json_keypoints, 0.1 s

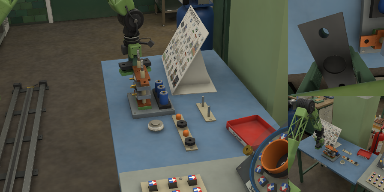R 762 190 76, -1 0 -100, 15 -99 0, 52. Base. Camera 592 -1401 793, 11 88 -46, 99 -16 -5
{"arm": {"points": [762.4, 190.8, 196.1, 756.3, 225.9, 76.0, 767.1, 154.9, 76.2]}, "base": [0.0, 0.0, 0.000]}

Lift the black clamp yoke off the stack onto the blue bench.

{"arm": {"points": [761.0, 191.2, 165.1, 760.5, 222.3, 45.1, 761.8, 160.3, 45.1]}, "base": [0.1, 0.0, 0.000]}
